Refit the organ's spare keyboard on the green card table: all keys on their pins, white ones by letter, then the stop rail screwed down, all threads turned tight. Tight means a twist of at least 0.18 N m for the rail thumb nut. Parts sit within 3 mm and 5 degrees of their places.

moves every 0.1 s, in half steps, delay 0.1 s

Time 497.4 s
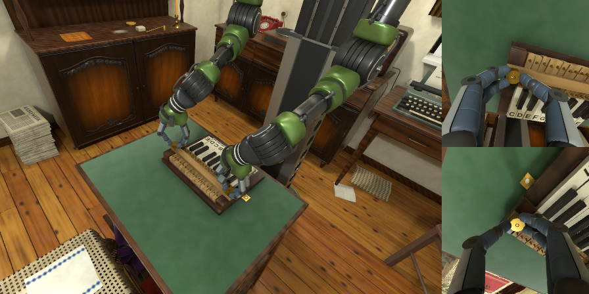C542 R474636405500600499600500492013t500485644i512515646m488517647e526549477 L522637358499600500426499567013t500514644i512483646m488485646e595548400

R501496504502628500500m500475489 L505496503500636500500
R501496504502628500500 L505496503500636498500
R501496504502628500500 L505496503500638498500
R501496504502628500500 L505496503500638498500
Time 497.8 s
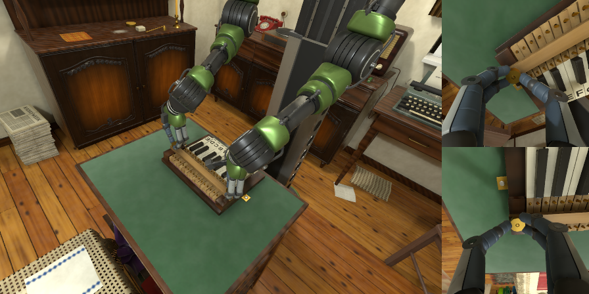C542 R474636406500600500566500425013t500486644i512515646m488517647e520545464 L522637358499600500498500600013t500514644i512483646m488485646e583542391

R501496504502628500500 L504496501500636498500
R503496503502628500500 L504496501500636498500
R501496504502628498500 L504496501500636498500
R501496504502628498500 L504496501500636498500
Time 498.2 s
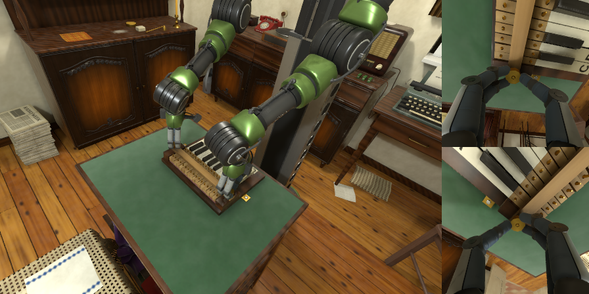C542 R475636406499600500496500400013t500486644i512515646m488517647e512540455 L523637358499600500572500569013t500514644i512483646m488485646e572537388

R501496504500628498500 L504496501500636498500
R503496503500628498500 L504496501498636498500
R501496504500618498500 L504496501498624500500
R501496504500598498500 L502496502498600500500
